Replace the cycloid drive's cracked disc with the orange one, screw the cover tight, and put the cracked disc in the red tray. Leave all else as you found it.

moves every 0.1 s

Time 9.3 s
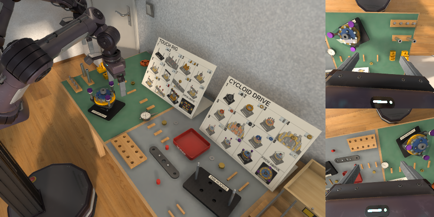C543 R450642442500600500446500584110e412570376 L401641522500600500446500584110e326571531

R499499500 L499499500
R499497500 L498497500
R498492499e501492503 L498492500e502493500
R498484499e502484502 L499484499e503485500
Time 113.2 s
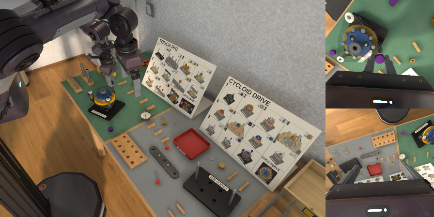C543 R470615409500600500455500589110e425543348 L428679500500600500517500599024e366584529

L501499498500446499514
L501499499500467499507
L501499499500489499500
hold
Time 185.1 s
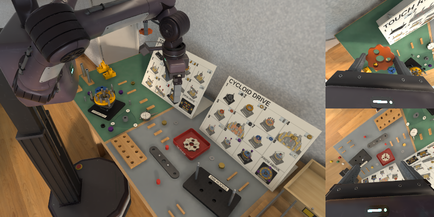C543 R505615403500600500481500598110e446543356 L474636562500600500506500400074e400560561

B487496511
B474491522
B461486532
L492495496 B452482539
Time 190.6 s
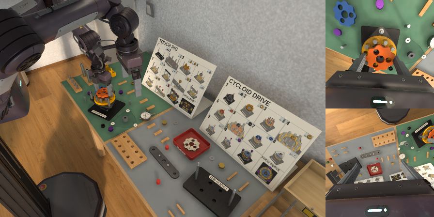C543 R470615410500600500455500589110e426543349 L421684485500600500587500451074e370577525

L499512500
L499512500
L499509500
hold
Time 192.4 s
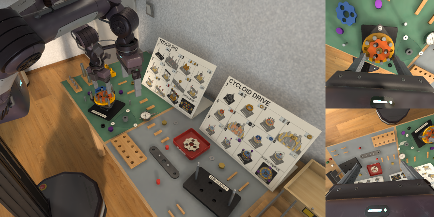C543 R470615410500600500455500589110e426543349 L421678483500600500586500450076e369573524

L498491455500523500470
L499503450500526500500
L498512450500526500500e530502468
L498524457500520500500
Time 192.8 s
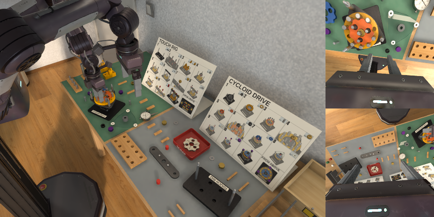C543 R471615409500600500455500589110e426543349 L420677461500600500561500421039e380571512

L498534466500513500500
L498543478
L498547489
L498541496
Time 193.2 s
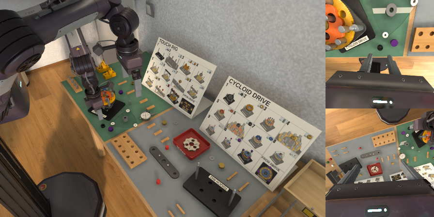C543 R471615409500600500455500589110e426543349 L420695450500600501551501414039e390583503

L499531500
L499517501
hold
hold
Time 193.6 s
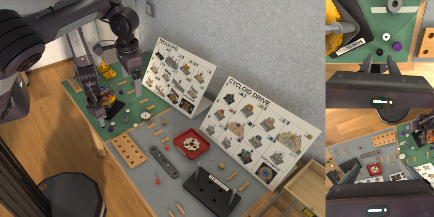C543 R471615409500600500455500589110e426543349 L420704450500600500551500414039e392589502

hold
L498506500500499500500
L498513500500497500500e503508496
L498516501
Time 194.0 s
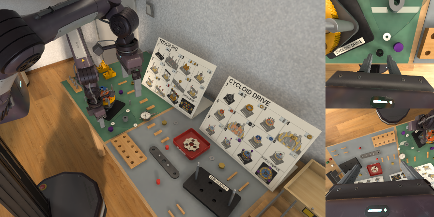C543 R471615409500600500455500589110e426543349 L420707450500600500553500415039e392591501

L499514501
L499508500
L499502500
hold
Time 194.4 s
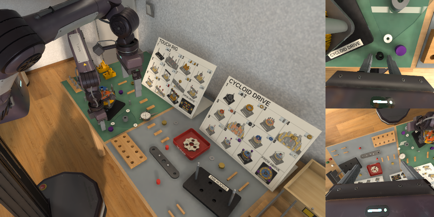C543 R471615409500600500455500589110e426543349 L420711450500600500554500416039e393593500

L498499501500500500461
hold
hold
hold
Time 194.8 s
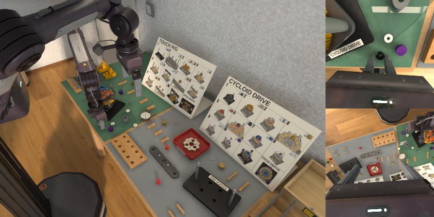C543 R471615409500600500455500589110e426543349 L420711450500600500554500416021e393593500

hold
hold
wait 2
L499485500
L499469500
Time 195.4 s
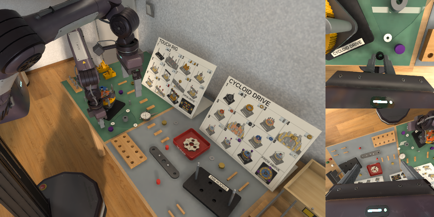C543 R471615409500600500455500589110e426543349 L420706450500600500554500416021e393592501

L499457500
L498450502e489467510
L498448509e484464514
L498450518e480469517
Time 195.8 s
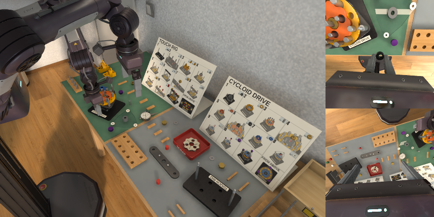C543 R471615409500600500455500589110e426543349 L420685453500600500554500416021e388578505

L497460531e474474524
L497471543500501500500e470480527
L497483550500502500500e469488528
L497493552500503500500e472494524
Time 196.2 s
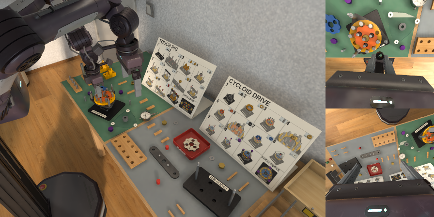C543 R470615410500600500455500589110e426543349 L419674472500600500552500415021e374569517

L497503545
L498510536500501500500
L499514520
L499516506
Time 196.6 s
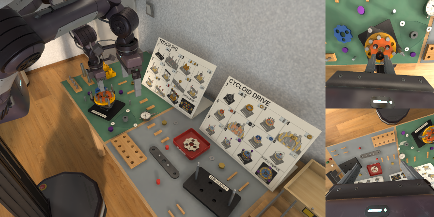C543 R470615410500600500455500589110e426543349 L418679485500600499551500414021e367570524

L498511500
hold
L499499499
hold
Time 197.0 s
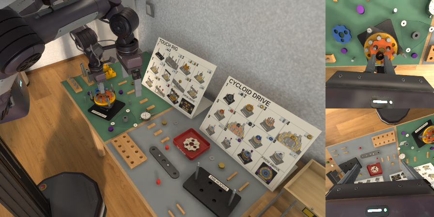C543 R470615409500600500455500589110e426543349 L418681484500600500551500414021e368572524

L499500500
L498504499
L498508498501499500500
L499509498
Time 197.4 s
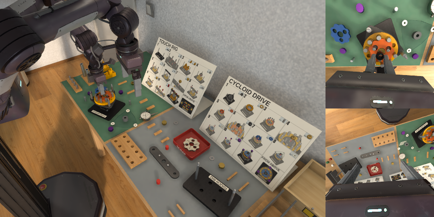C543 R470615410500600500455500589110e426543349 L418683484500600501551501414021e369573524

L499508499500499500500
L498509499
L498508500
L499504500
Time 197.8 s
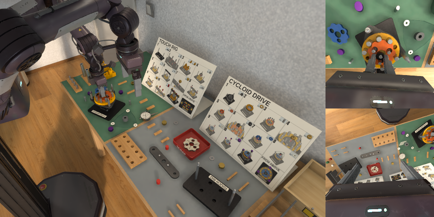C543 R471615410500600500455500589110e426543349 L418687484500600500552500414021e371575524

L499501499
hold
hold
L498500499500500500514
L498500499500500500508
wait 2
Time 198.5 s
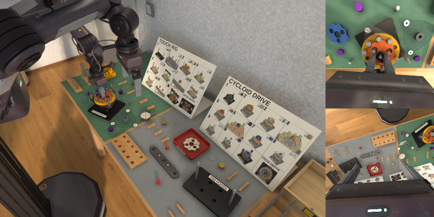C543 R471615410500600500455500589110e426543349 L418687484500600501552500415021e371575524

hold
L499500500
hold
hold
L499499500
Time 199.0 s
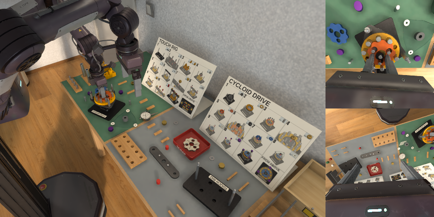C543 R471615410500600500455500589110e426543349 L418687484500600500552500414029e371576524

hold
hold
L499486500
L498473503500499500540
L494469515500495500540e482482506
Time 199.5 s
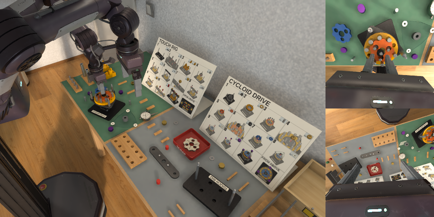C543 R471615409500600500455500589110e426543349 L418680485500600500553500415029e368573524

L489473528500490500540e473487513
L485483540500484500540e466505522
L483495549500480500540
L482505552500478500540
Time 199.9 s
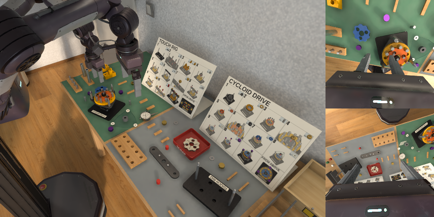C543 R470615410500600500455500589110e426544349 L412674504500600500573500432057e353572533

L483511550500478500540
L484522542500483500528e477524514
L487533535501488500500e487531511
L491543523e497530507
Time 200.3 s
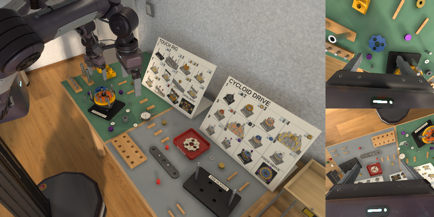C543 R470614410500600500455500589110e426543349 L406686522500600500587500451092e342582539

L495548513e506530503
L498542505500500500500e508530501
L499533500e510521499
L500517498e507509499
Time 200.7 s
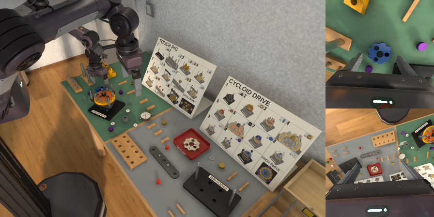C543 R471614410500600500455500589110e426544349 L405703524499600500587501451092e344593540

L499504498
hold
hold
hold
hold
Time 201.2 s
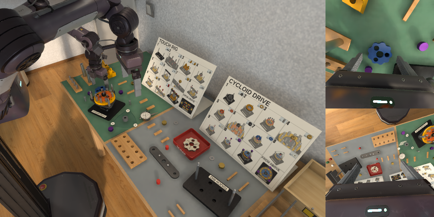C543 R470615410500600500455500589110e426543349 L405703524500600500587500451092e344594540

hold
L500499499
hold
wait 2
L499507498
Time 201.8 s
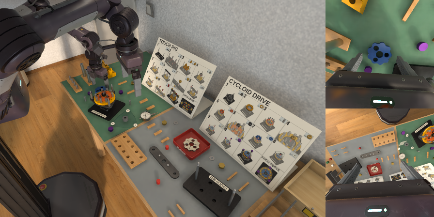C543 R470615410500600500455500589110e426543349 L405703524500600500587500451092e345594540

L498514497
L498516498
L500514499
L499509499e502510499
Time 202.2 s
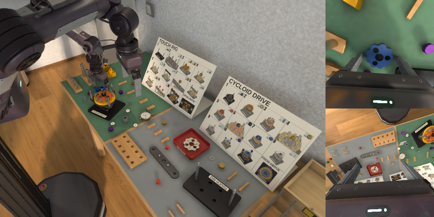C543 R470615410500600500455500589110e426543349 L405710523500600500587500451092e347597539

Le500507500
hold
L499499499501499500460
L499499499501499500460
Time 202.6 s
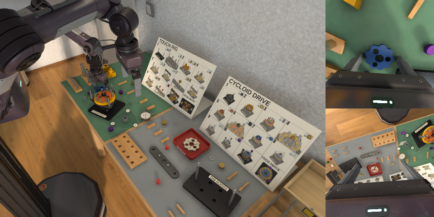C543 R470614410500600500455500589110e426543349 L405711523500600501587500451092e346599540

L500499499500500500460
hold
hold
L499499499500500500460
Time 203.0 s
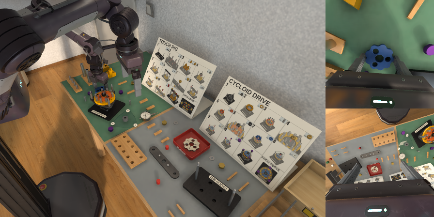C543 R470615410500600500455500589110e426543349 L405711523500600500587501451075e346599540

L499499499500500500490
L499499500500500500490
L499499500500500500490
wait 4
L499486499
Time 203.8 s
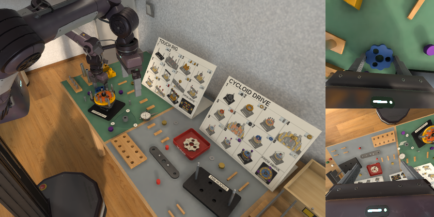C543 R470615410500600500455500589110e426543349 L405710523499600500587501451074e346599540

L499472499
L500459499
L500452497e490480502
L501450492500500500500e494477500
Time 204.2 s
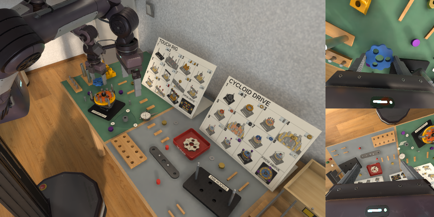C543 R470615410500600500455500589110e426543349 L405692523500600500587500451074e341592541

L504452486
L509458476
L513467465e523479491
L516479457e533480487
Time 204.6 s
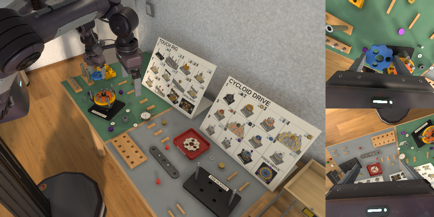C543 R470614410500600500455500589110e426543349 L410675511500600501587500451074e344583539

L517488453e535487486
L517495451e539487481
L517500453e539490479
L514505461e534499481
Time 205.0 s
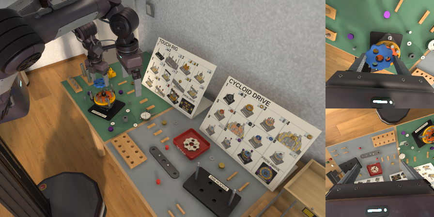C543 R471615410500600500455500589110e426543349 L418674490500600501587501451074e360577531

L509511471e526505485
L505515484e516509492
L500516495
L499509501
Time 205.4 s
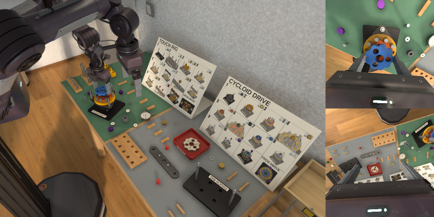C543 R471615410500600500455500589110e426543349 L420681484499600500587501451074e368580527

hold
L499499500
hold
L499500499
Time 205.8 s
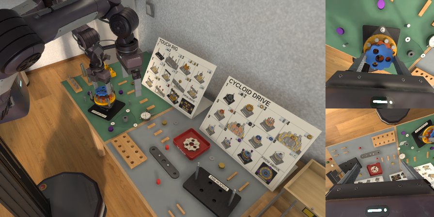C543 R470615410500600500455500589110e426543349 L420681484500600500587500451074e368581527

L498504500
L498508501
L498509501
L499509501
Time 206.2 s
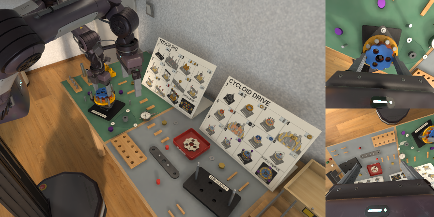C543 R471615410500600500455500589110e426543349 L419684485500600500587500451074e369582527

L499509500
L499508499
hold
L499501500
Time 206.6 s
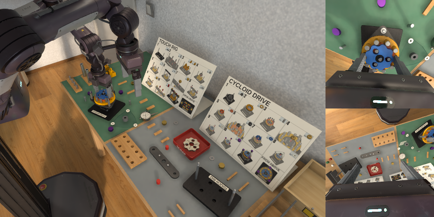C543 R470615410500600500455500589110e426543349 L420687485500600501587501451074e369584527

hold
hold
L499500500500500499514
L499500500500500499512
hold
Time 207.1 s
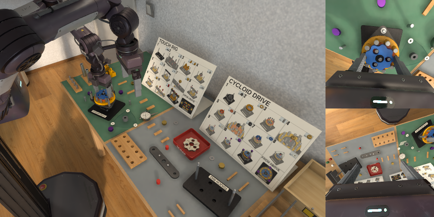C543 R470615410500600500455500589110e426543349 L420687485500600501587500451074e369584527

hold
hold
hold
hold
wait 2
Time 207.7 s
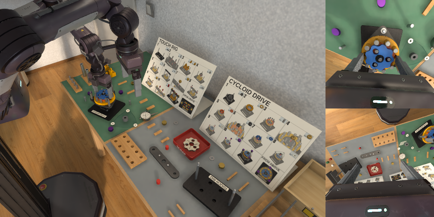C543 R470615410500600500455500589110e426543349 L420687485500600501587500451086e369584527

L499488500
L497476500500501500460
L491470503500508500460
L483471507500517501460e482481507
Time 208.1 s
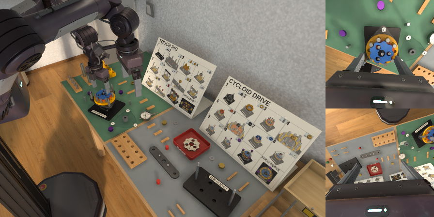C543 R471615409500600500455500589110e426543349 L417677486500600500583500444075e366580529

L475481511500531500460e477484509
L468493515500544500461e471488512
L465499516500550501500
L466501516500551501500
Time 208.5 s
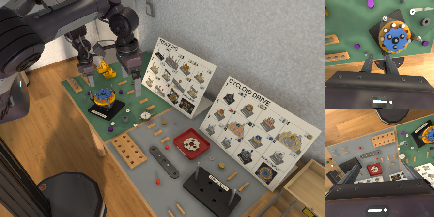C543 R470615410500600500455500589110e426543349 L406674491500600500540500408033e353574534

L467504515500551500500
L467509514500550500500
L469516513500544500500e473515510
L472523512500535501500e476525511
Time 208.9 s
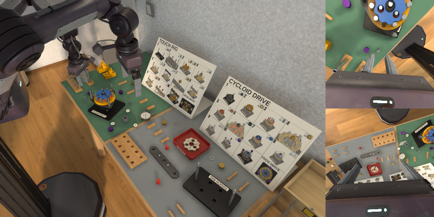C543 R470614410500600500455500589110e426543349 L390680498500600500462500407028e339577539

L478533510501521501500e484531510
L485540507e492532507
L492538504e497532504
L496529501e500522502
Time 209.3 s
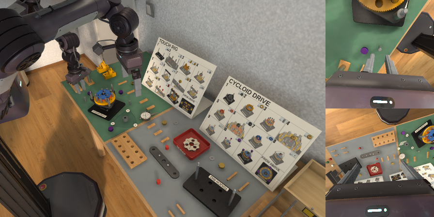C543 R470615410500600500455500589110e426543349 L385696501500600500451500413028e334592542

L499515499e503510500
L500504499
hold
hold
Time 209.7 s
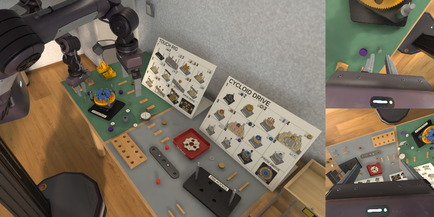C543 R470614410500600500455500589110e426544349 L385699501500600501451501413028e334594542

L499506499
L500513499499500499500
L500515499
L499513500500500500500
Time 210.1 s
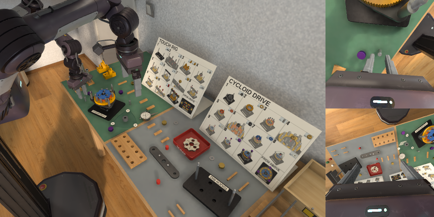C543 R470615410500600500455500589110e426544349 L385703501500600500451500413028e335596542

L499508500
hold
hold
L499499499500500500471
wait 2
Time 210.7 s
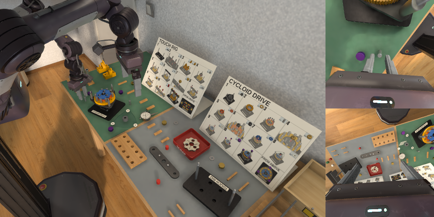C543 R470615410500600500455500589110e426544349 L385705501500600500451500413028e336597542

hold
hold
hold
hold
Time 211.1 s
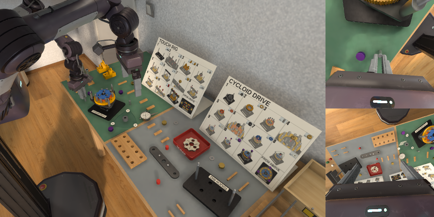C543 R470615410500600500455500589110e426544349 L385705501500600500451500413010e336597542

hold
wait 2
L500487499
L500473499
L499462500
